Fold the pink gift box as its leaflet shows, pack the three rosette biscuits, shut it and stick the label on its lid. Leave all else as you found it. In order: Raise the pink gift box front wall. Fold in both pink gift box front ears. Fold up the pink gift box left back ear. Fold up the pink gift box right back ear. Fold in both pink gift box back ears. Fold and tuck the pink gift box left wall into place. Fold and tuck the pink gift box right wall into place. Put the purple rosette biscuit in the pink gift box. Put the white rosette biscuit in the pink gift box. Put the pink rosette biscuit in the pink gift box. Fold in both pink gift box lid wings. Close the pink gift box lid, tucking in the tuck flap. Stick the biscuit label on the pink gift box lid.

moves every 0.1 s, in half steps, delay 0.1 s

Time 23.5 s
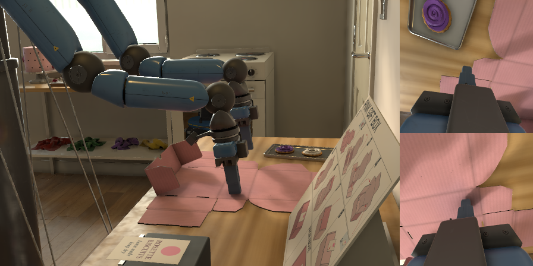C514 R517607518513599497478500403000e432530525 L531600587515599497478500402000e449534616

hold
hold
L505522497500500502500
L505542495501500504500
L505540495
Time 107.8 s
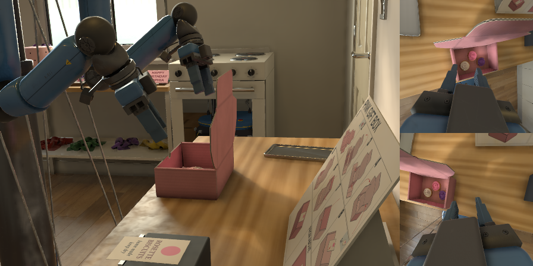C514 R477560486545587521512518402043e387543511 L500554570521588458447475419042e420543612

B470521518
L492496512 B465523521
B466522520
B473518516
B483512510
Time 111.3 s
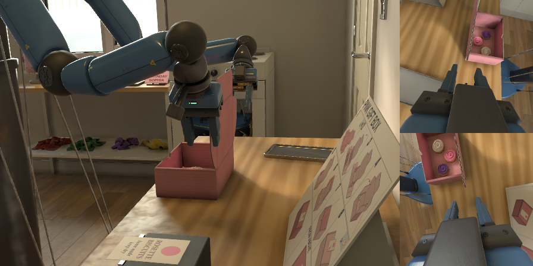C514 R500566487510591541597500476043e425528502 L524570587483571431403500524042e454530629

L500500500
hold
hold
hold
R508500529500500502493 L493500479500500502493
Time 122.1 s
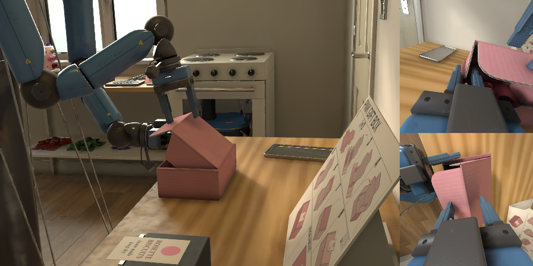C514 R486567550521598495595478477062e403540532 L495584569598502479479497402026e400542642

L442484555524516526503
L477476576535496519500
L521476581542476514500
L550476573542468516500
L570480550540470522500
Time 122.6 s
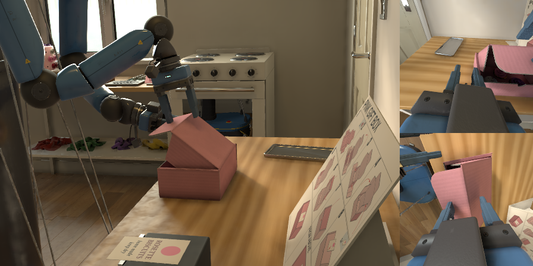C514 R486567550521598495595478477062e403540532 L490579587595527487481521404029e389538654

L585486523537478531500
L592490493537490537500
L598496469533506542500
L597500457530518545500
L592500454526530546500
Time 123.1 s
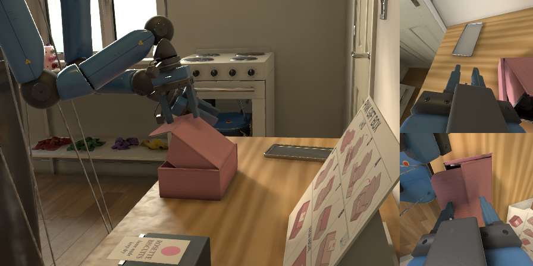C514 R486567550521598495595478477062e403540532 L514576588582557508477546414029e407543631

L577502451522540544500
L554504446517548539500
L531506442513552534500
L512508440511556530500
L501510438506558529500
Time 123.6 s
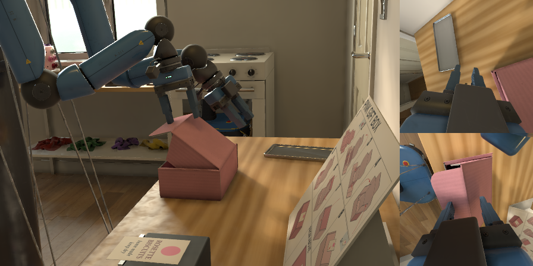C514 R486567549521598495595478477062e403540532 L530577573555583492429542444029e431538617

L495512438504558528500
L493512438502560526500
L493512438500560527500
L493516440496558528500
L491522439494554530500
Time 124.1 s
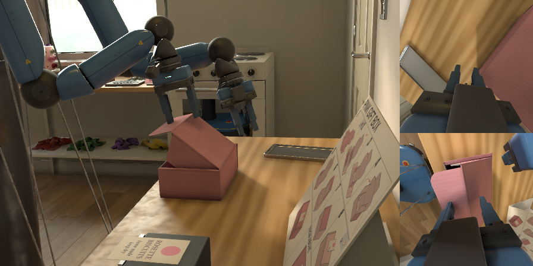C514 R486567550521598495595478477062e403540532 L529581556520594472402519494029e449530609

L487532441496544528500
L482550446496528519500
L480564453499514513500
L486546472
L494516491500500502500
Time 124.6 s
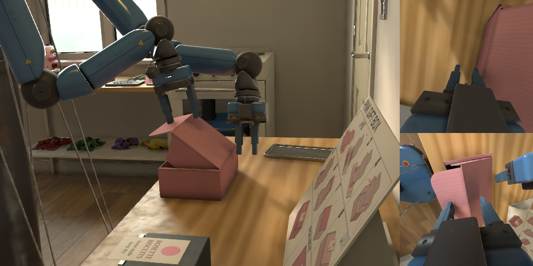C514 R486567549521598495595478477062e403540532 L525593541492594466403500523029e463516599

L498504500500500500500
hold
hold
R504512499502500508503 L496502501
R508524498506502517504 L492504500
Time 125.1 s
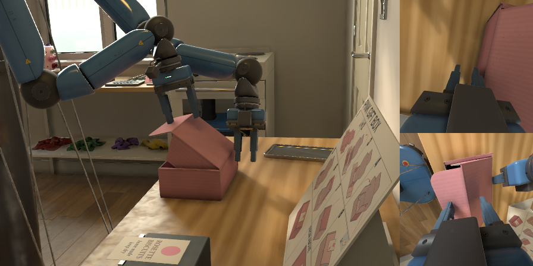C514 R486567549520598495595479477062e404540532 L525594541492594466403500523029e463516599

R510530498507502521500 L490506500500502500500
R510532498505502522496 L490506500
R512524497501502506500 L488508501
R512512497497500486487
R508508498495500475500
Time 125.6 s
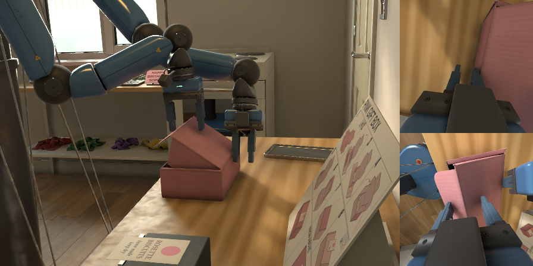C514 R489574549507600498597493475063e409538532 L523595540492594466403501525028e461518599

R506510499494500471490
R504512499492500473494
R504512499493500475500
R506508499496500480500
R504504499
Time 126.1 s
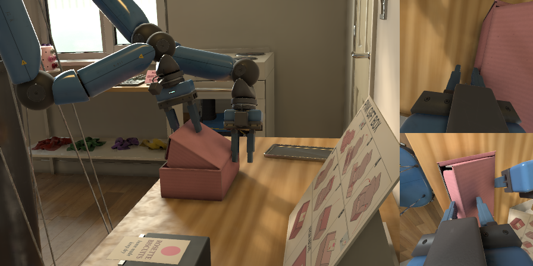C514 R489577549529595492592470477048e398541531 L523595540492594466403501525028e461518599

R500508500497500488500
R498516500496500480500
R494522501495500477500
R494522501493500475500
R496522501493500479503
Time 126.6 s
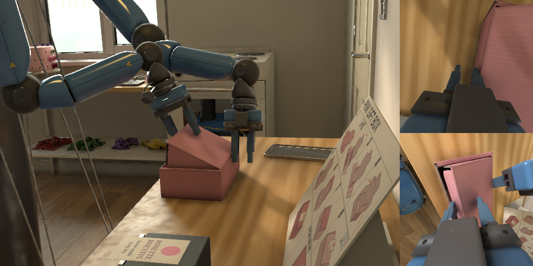C514 R488581549543590489587456478049e388542528 L523595540492594467403500525028e461518599

R497520503496500482516
R493514504500500500500
R486506503504500520518
R488500503508500529500
R491498504509500531500 L498506500500500500500
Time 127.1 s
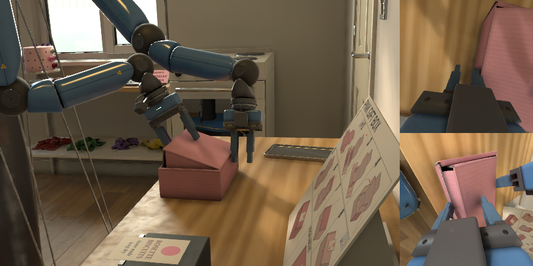C514 R486584549541590489588457478067e388542528 L522595540492594467403500525029e461518599

R493504504508500529500
R490516502508500527500
R490524502505500522500
R494528501503500516500
R496528501
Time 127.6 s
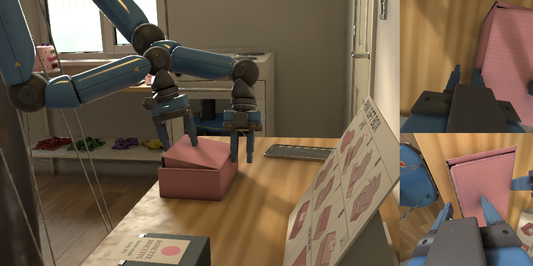C514 R484587550519598495595480476068e397541530 L522595540491594467403500525029e461518599

R498522500
R500514500
hold
hold
R498462492519516492497 L507486503497492495497
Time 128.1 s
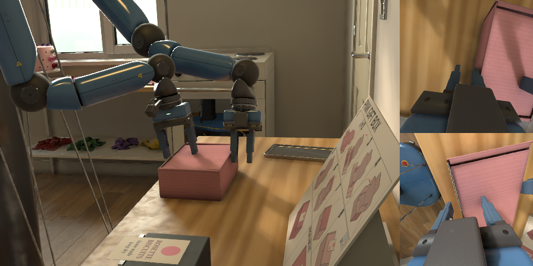C514 R483591550518598495595482475067e397541530 L522595540492594467403500525029e461518599

R495422478537532482493 L513464505491484488495
R491420457541542481500 L513448505491480488500
R483436438540548487490 L512444508492480490500
R481452422538550494500 L510442508492480491500
R482466414536552496497 L506444509493480495496
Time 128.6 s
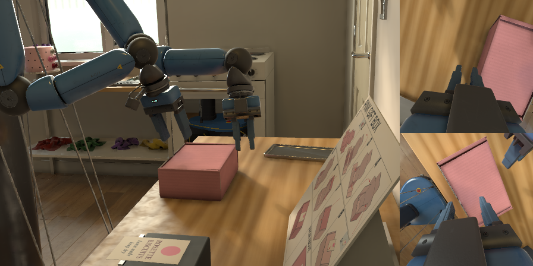C514 R481574539532593519578485439057e384543526 L526583542506592460401510509024e452527605

R481472412535552499500 L502444510491480496500
R479472412535552499497 L496444511491480496497
R479472412534552497500 L488444511491480498500
R477472411534550495497 L484444510491482498500
R478470408534550495500 L482446512491482498500
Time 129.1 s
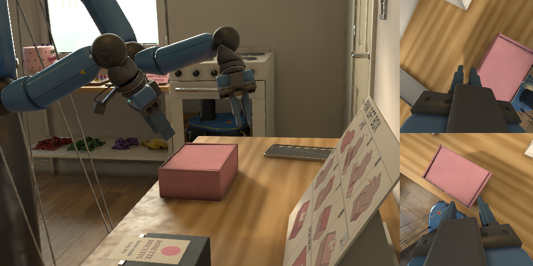C514 R475566514547583530538512408048e378543528 L525567545518588455402514488017e445532610

R478472408535552492496 L482448512491482498496
R478472407535550491500 L482448512491482498500
R478470405537548490497 L482446512492482500500
R477470403538546488500 L482446510492482500500
R477470401538544488496 L482446510492484500496
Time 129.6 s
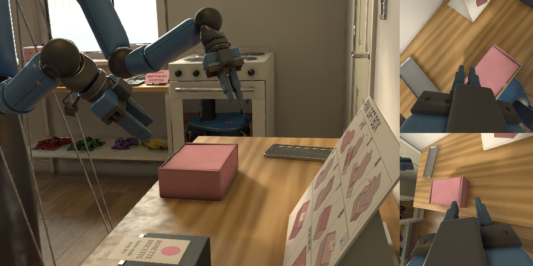C514 R469558488568567530496544410041e380543528 L519552548528583452406514470013e439535613

R476468399538540486500 L482446512490484500500
R476468399539536483497 L482446512490482500500
R477468401541532481500 L482448512490482502500
R477468401541528481496 L482448512488484501500
R475468401541524481500 L482446512488484501500
